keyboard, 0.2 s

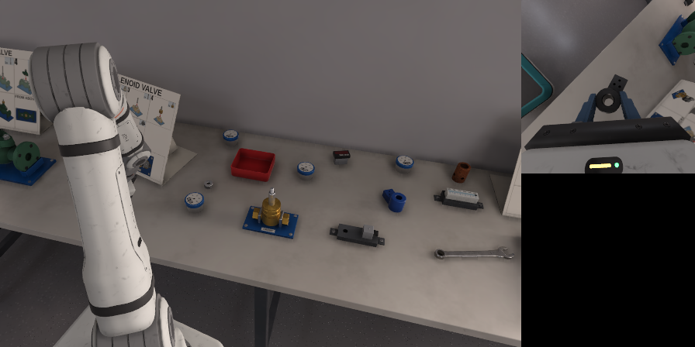R -408 721 709, -52 84 15, -47 -42 77, 42. Base. Camera 849, 0 67 75, 100 -1 0

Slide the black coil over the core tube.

> d17 r8 i4 q7 l3 x10
